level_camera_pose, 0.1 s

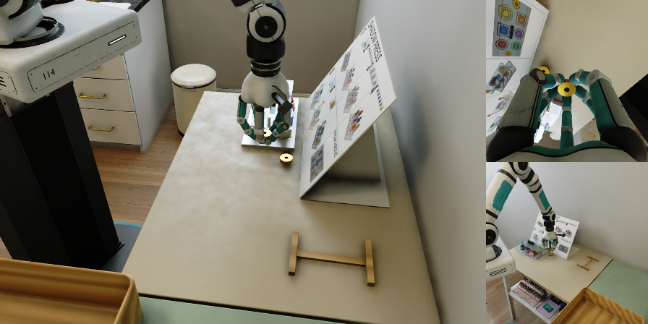R 42 526 763, 0 100 -1, -83 1 56, 25, tips 0 -21 146, 19 -6 146, 12 16 146, -12 17 146, -20 -7 147. Base. Camera 1418, -1 62 78, 100 1 0
R510632441500600499417501556025t500500500i500500500m500500500r500500500l500500500 B500500500

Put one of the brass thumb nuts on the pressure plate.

R512629451500600500410500543010t500510495i487505493m489489492r510487491l516504491
